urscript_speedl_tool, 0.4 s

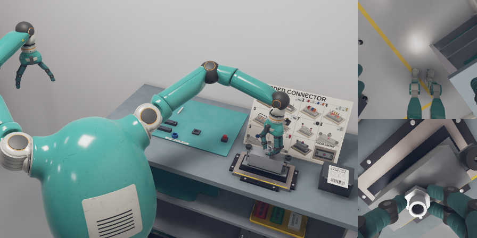R 407 907 1176, -1 100 0, 52 0 -86, 22, tips 0 -20 145, 12 19 146, -12 19 146. L -613 758 1429, 0 100 0, 89 0 46, 126, tips 0 75 145, 12 -74 147, -12 -74 147. Base. Camera 1031, 2 55 84, 100 -4 0

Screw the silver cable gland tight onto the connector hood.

speedl(in_tool([0.001, 0.000, 0.020, 0.00, 0.00, 0.00]), a=5) # right
rq_move(239) # right
set_thumb([0.000, 0.000, 0.000]) # right
set_index([0.000, 0.000, 0.000]) # right
set_middle([0.000, 0.000, 0.000]) # right
speedl(in_tool([0.000, 0.000, 0.000, 0.00, 0.00, 0.00]), a=5) # left
rq_move(0) # left
set_thumb([0.000, 0.000, 0.000]) # left
set_index([0.000, 0.000, 0.000]) # left
set_middle([0.000, 0.000, 0.000]) # left
set_base([0.000, 0.000, 0.000])
